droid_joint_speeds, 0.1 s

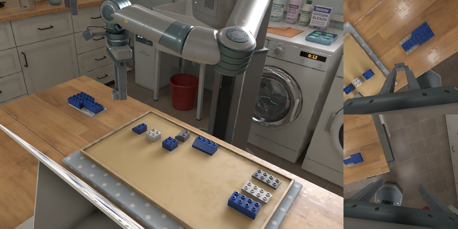R joints 99 29 -85 88 -82 99 -120, 655 -150 1114, 0 0 -100, 0 -100 0, 128. L joints 66 46 -64 103 75 -102 49, 601 285 937, 0 1 -100, -5 -100 -1, 31. Torso joints 736. Base. Camera 848 1099 1390, -40 -75 -53, -89 45 4

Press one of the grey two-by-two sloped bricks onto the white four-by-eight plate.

[0.00, 0.00, 0.00, 0.01, 0.00, 0.00, 0.00, 0.00, 0.09, -0.45, -0.22, -0.40, -0.12, 0.11, 1.13, 0.86, 0.004, 0.000, 0.000, 0.00]
